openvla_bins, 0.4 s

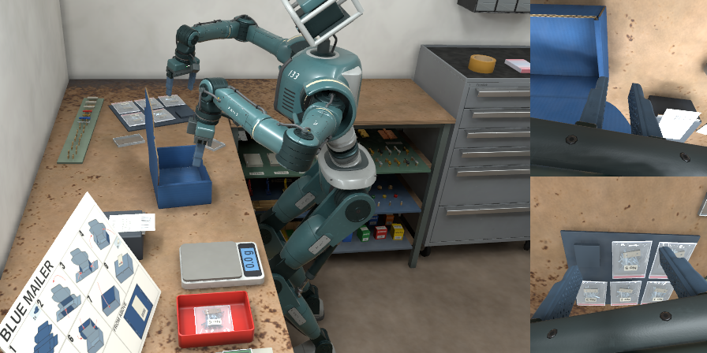R -307 -315 2038, -22 77 60, -69 31 -66, 88. L -186 -48 1551, -26 84 47, 7 50 -86, 24. Base. Camera 913, 6 -87 -50

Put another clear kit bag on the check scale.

72 111 169 124 165 143 204 128 128 128 128 128 128 57 128 128 128
